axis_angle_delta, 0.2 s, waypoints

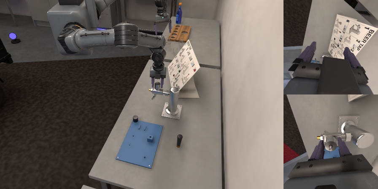R 488 -184 192, 0 0 -100, 99 -10 0, 44. L 544 264 352, 12 -11 -99, 99 4 11, 94. Base. Camera 415 -1165 942, -2 76 -64, 100 2 -1

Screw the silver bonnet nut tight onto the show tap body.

right position: 0.0 0.0 0.0; rotation: -0.01 -0.02 -1.00 0.2; gripper: 0.4
left position: 0.0 0.0 0.0
base: 0.0 0.0 0.0
